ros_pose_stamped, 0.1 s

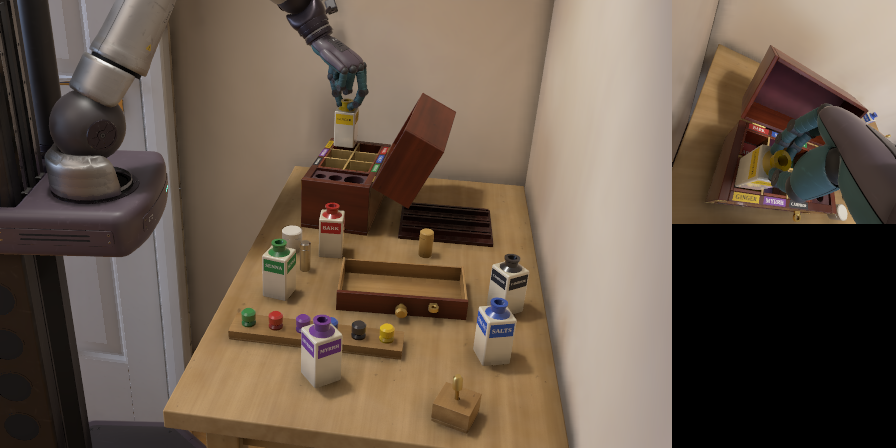R 479 357 199, 2 1 -100, 87 -48 1, 13, tips 15 32 124, 25 59 125, 6 61 125, -10 43 55, -22 42 51. Base. Camera 443 -1122 667, 1 89 -45, 100 0 3
pose: {position: {x: 0.4787, y: 0.3571, z: 0.1989}, orientation: {x: 0.862, y: 0.508, z: 0.012, w: 0.001}}
gripper: {position: 0.0130}
thumb: {thumb_x: 0.0153, thumb_y: 0.0321, thumb_z: 0.1241}
index: {index_x: 0.0250, index_y: 0.0594, index_z: 0.1254}
middle: {middle_x: 0.0056, middle_y: 0.0608, middle_z: 0.1248}
ring: {ring_x: -0.0097, ring_y: 0.0434, ring_z: 0.0555}
little: {little_x: -0.0220, little_y: 0.0421, little_z: 0.0508}
base: {forward: 0.0000, left: 0.0000, turn_left: 0.000}

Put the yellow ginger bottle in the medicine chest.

pose: {position: {x: 0.4786, y: 0.3561, z: 0.1970}, orientation: {x: 0.864, y: 0.504, z: 0.006, w: 0.009}}
gripper: {position: 0.0001}
thumb: {thumb_x: 0.0187, thumb_y: 0.0503, thumb_z: 0.1181}
index: {index_x: 0.0210, index_y: 0.0464, index_z: 0.1204}
middle: {middle_x: 0.0056, middle_y: 0.0528, middle_z: 0.1208}
ring: {ring_x: -0.0099, ring_y: 0.0427, ring_z: 0.0557}
little: {little_x: -0.0213, little_y: 0.0413, little_z: 0.0515}
base: {forward: 0.0001, left: 0.0000, turn_left: 0.000}
